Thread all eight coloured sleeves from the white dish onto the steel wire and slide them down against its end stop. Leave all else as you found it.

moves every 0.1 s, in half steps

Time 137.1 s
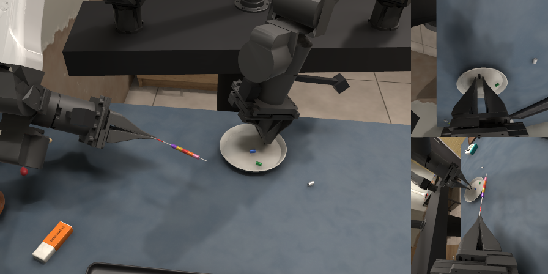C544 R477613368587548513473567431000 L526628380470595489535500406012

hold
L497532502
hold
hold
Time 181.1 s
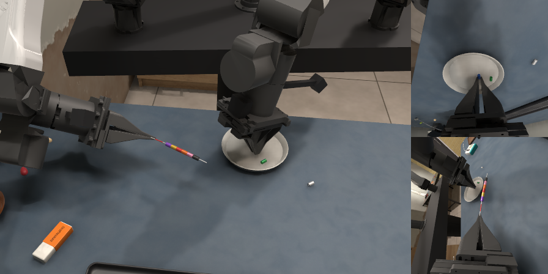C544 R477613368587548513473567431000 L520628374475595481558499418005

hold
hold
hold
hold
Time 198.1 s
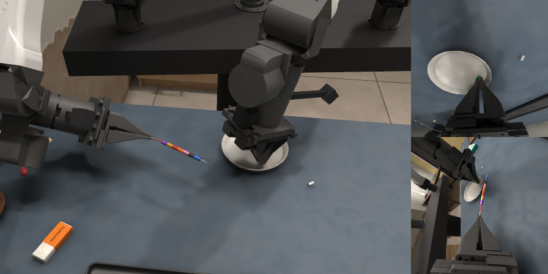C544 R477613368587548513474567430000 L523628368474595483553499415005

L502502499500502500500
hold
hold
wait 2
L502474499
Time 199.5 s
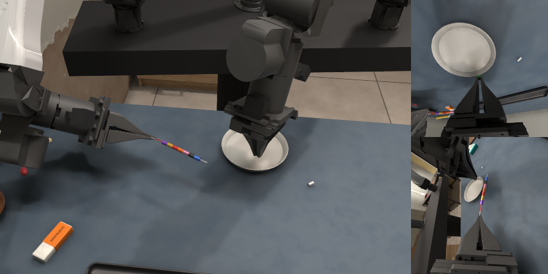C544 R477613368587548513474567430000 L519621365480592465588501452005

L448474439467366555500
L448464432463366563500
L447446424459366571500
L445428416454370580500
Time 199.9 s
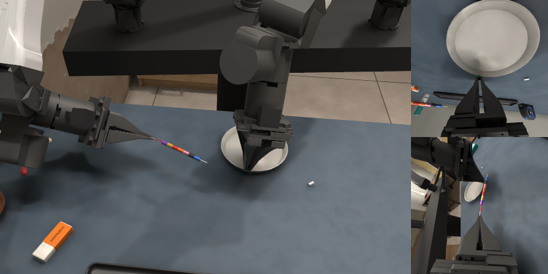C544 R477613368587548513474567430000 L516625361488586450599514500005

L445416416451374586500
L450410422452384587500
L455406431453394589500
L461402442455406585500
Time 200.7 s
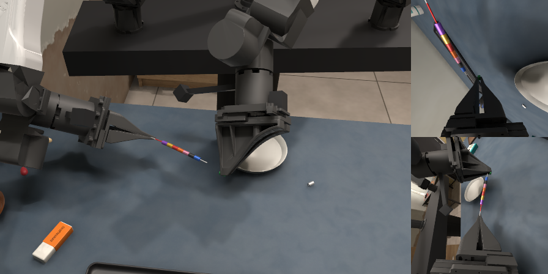C544 R477613368587548513474567430000 L506616351497563422546570555005

L472410494473468542500
L479422493477478532500
L489436493
L497458493488490514500
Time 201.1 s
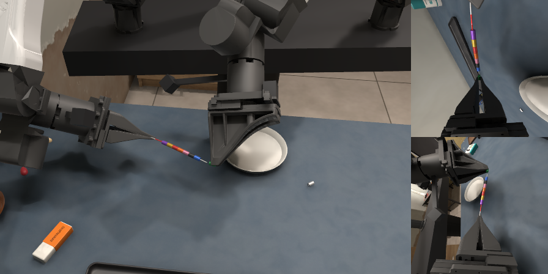C544 R477613368587548513474567430000 L502611351497557418530579554005

L502478493496494508500
L502482493
L502484496
hold
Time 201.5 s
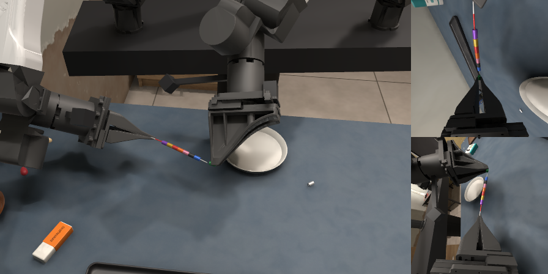C544 R477613368587548513474567430000 L503611351498557418529579554005

hold
R501500504497498500500 L500484497497500500500
R501500504494496499500 L502486499496502495500
R501500504497498500500
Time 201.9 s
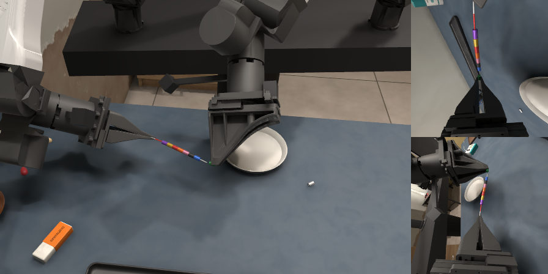C544 R477613368587548513474566430000 L502611351498557418529579554005

R500500503500500500500 L502486499498502497500
R500502503
hold
hold
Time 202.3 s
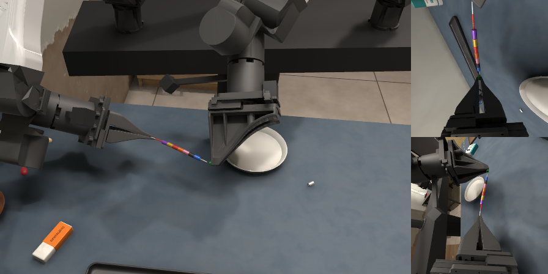C544 R477613368587548513474566430000 L503611351498557418530579554005

hold
hold
hold
hold
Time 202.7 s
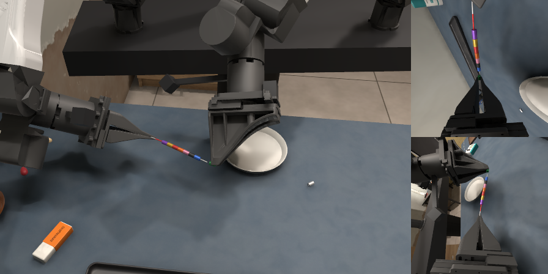C544 R477613368587548513474566430000 L503611351498557418530579554005

hold
hold
hold
hold
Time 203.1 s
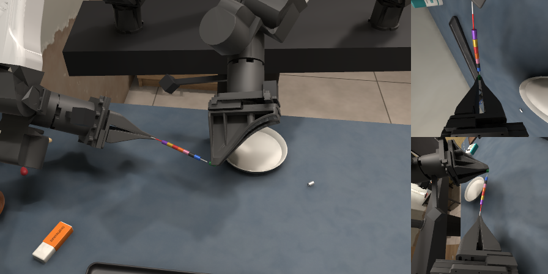C544 R477613368587548513474566430000 L503611351498557418530579554005

R500502503503502500500 L502486499496502495500
R501502502506502501500 L502488499497504493500
hold
R500502503503500500500 L502486499498502497500
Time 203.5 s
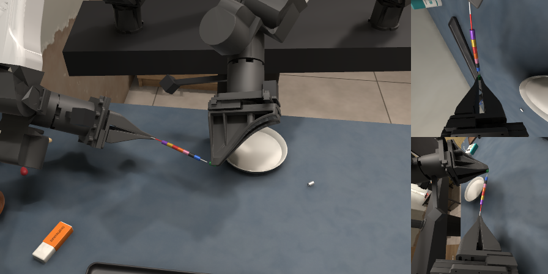C544 R477613368587548513474567430000 L503611351498557418532579553005

hold
hold
hold
hold
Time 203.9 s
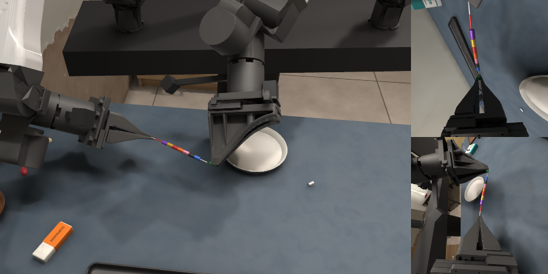C544 R477613368587548513474567430000 L503611351498557418532578553005

hold
hold
hold
hold
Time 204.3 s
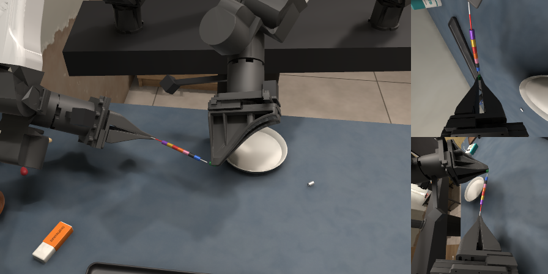C544 R477613368587548513474567430000 L503611351498557418532578553005

hold
hold
R501500504497498500500
R501500504494496499500
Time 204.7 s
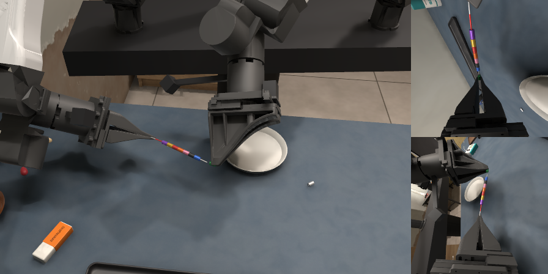C544 R477613368587548513474567430000 L503611351498557418532579553005

R501500504497498500500
R500500503500500500500
hold
hold
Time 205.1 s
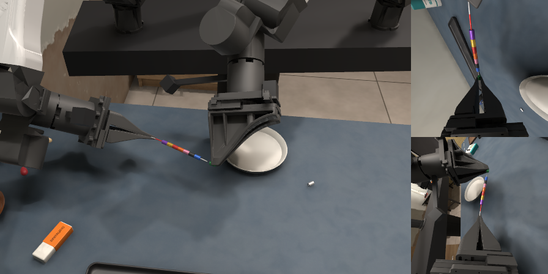C544 R477613368587548513474566430000 L503611351498557418532579553005

hold
hold
hold
hold
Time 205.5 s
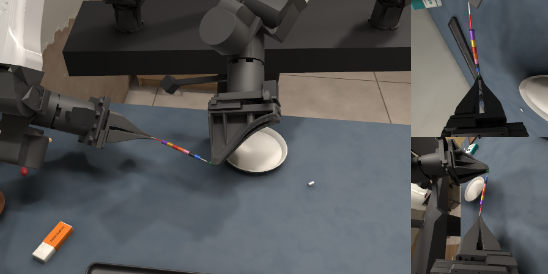C544 R477613368587548513474566430000 L503611351498557418532579553005

hold
hold
hold
hold
hold
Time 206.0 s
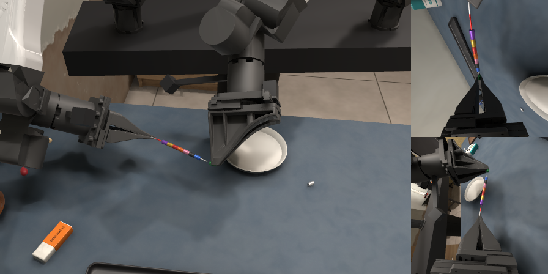C544 R477613368587548513474566430000 L503611351498557418532579553005

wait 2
L497486500498502501500
L493488503500504503500
L488490504501508504500
L483490508504510505500
L480492511505512506500
L479492512506512508500
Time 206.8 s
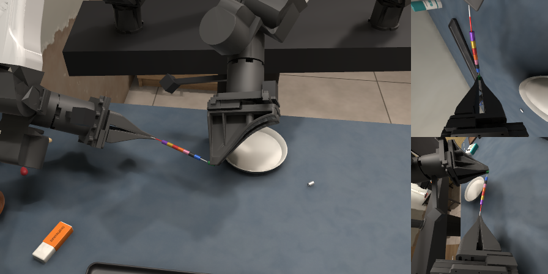C544 R477613368587548513474566430000 L502611352496557418532578553005

hold
hold
L488490507
hold
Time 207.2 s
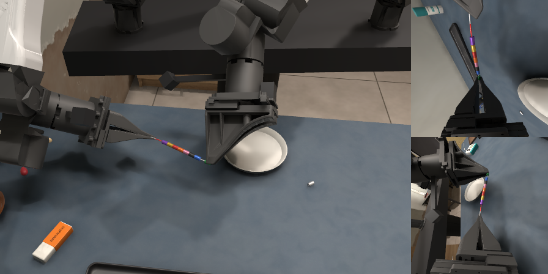C544 R477613368587548513474566430000 L501612352493559419532578554005

L491488505
L487484503499506506500
L481482502499508508500
L478480502500510510500
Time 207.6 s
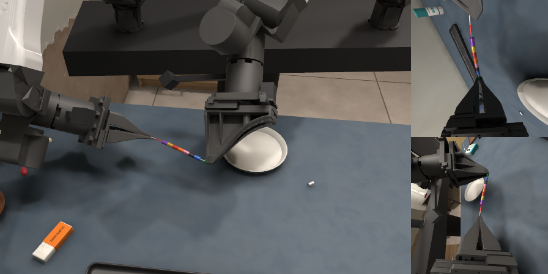C544 R477613368587548513474566430000 L500612353492559420532578554005

L476478502499510511500
L474478503499510511500
L474478503499510511500
L474476503499510511500
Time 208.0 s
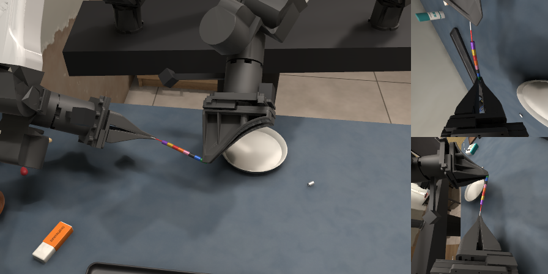C544 R477613368587548513474566430000 L499612353490560421532578555005

L476476502499510511500
L474476500497510512500
L474476500497510512500
L473474501497510512500
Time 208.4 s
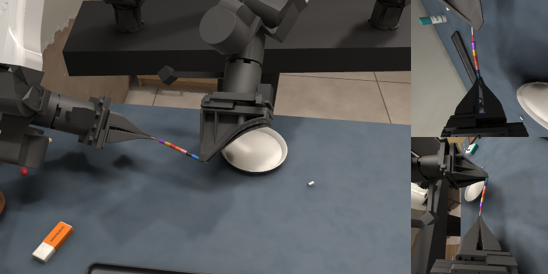C544 R477613368587548513474566430000 L497612354486560422531578555005

L474476503499510511500
L476476502499510511500
L477476503
L478476502498508510500
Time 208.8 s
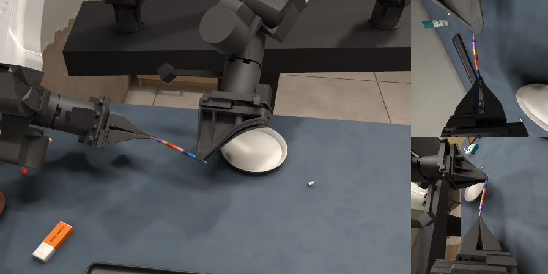C544 R477613368587548513474566430000 L496612355484561423531578555005

hold
hold
hold
hold
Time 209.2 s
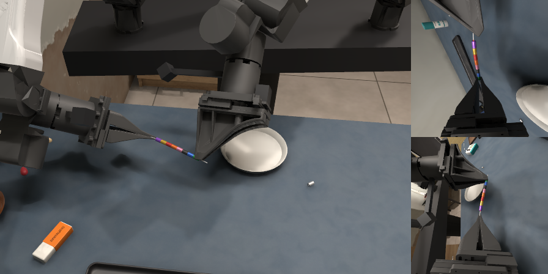C544 R477613368587548513474566430000 L496612355483561423531578555005

hold
hold
hold
hold
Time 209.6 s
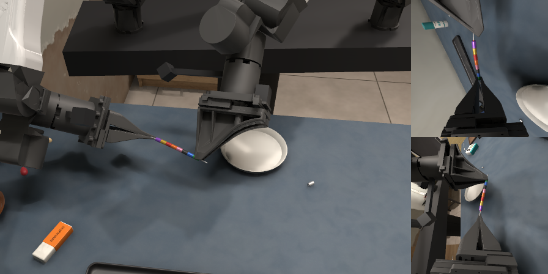C544 R477613368587548513474566430000 L496612355483561423531578555005

hold
hold
hold
hold
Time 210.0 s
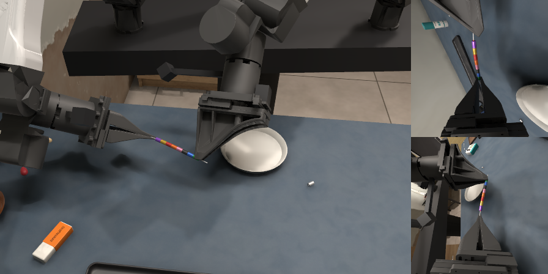C544 R477613368587548513474566430000 L496612355483561423531578555005

hold
hold
hold
hold
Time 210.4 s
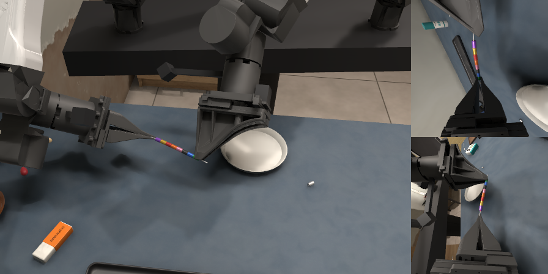C544 R477613368587548513474566430000 L496612355483561423531578555005

hold
hold
hold
hold
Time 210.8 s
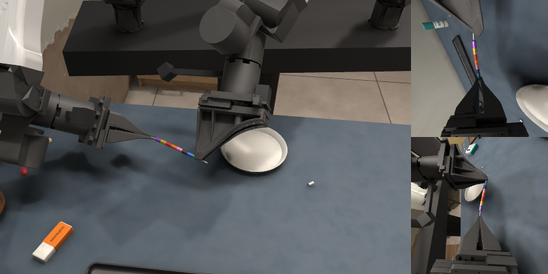C544 R477613368587548513474566430000 L496612355483561423531578555005

hold
hold
hold
hold
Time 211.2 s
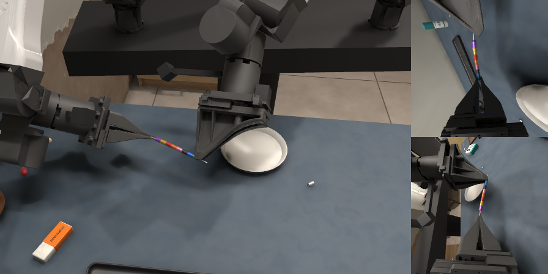C544 R477613368587548513474566430000 L496612355483561423531578555005

hold
hold
hold
hold
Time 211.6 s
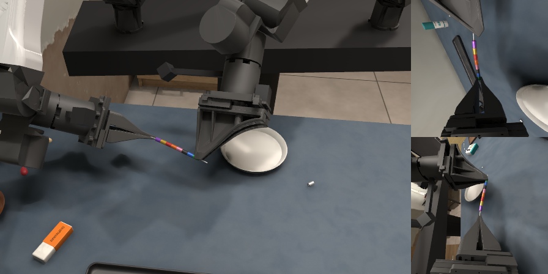C544 R477613368587548513474566430000 L496612355483561423531578555005

hold
hold
hold
hold
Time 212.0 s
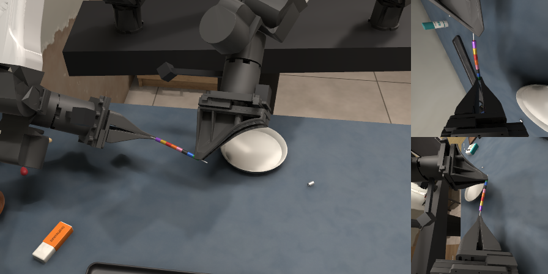C544 R477613368587548513474566430000 L496612355483561423531578555005

hold
hold
hold
hold
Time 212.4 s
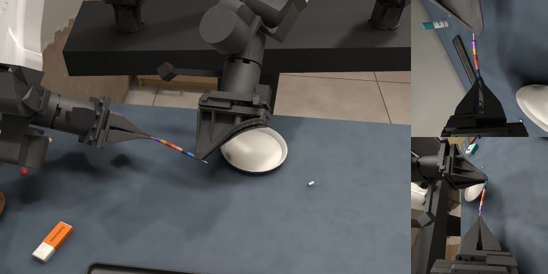C544 R477613368587548513474566430000 L496612355483561423531578555005

L485476497496506508521
hold
hold
hold
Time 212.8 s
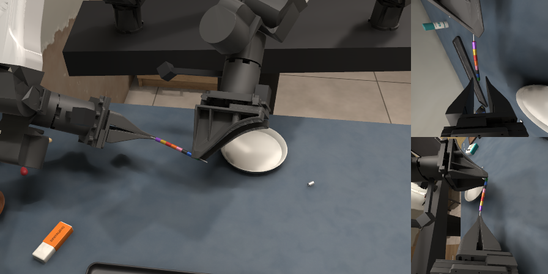C544 R477613368587548513474566430000 L496612355482562423531578555026

L486476496495504507500
hold
hold
L486476496
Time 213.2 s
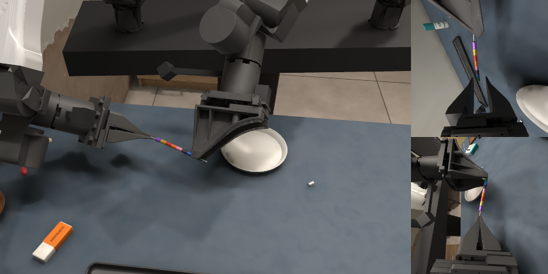C544 R477613368587548513474566430000 L496612355482562423531578555026

hold
hold
L501462502
L522444511495506507500
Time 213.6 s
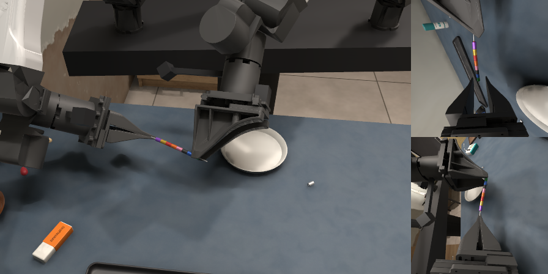C544 R477613368587548513474566430000 L496612355482562423531578555026

L546452538500518487500
L570468572508536463500
L572482596512556442500
L567506623517574425524
